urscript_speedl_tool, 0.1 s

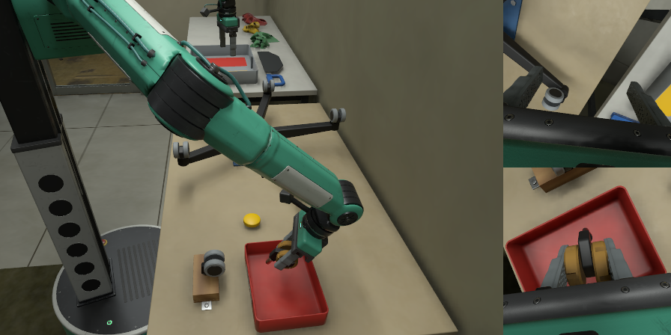R 76 650 559, -52 85 8, 15 0 99, 43. L -89 440 1419, 0 100 0, -38 0 93, 110. Base. Camera 748, 1 58 81, 100 -1 0

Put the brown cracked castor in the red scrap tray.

speedl(in_tool([-0.023, -0.047, 0.085, 0.00, 0.00, 0.00]), a=5) # right
rq_move(159) # right
speedl(in_tool([0.000, 0.000, 0.000, 0.00, 0.00, 0.00]), a=5) # left
rq_move(0) # left
set_base([0.000, 0.000, 0.00])
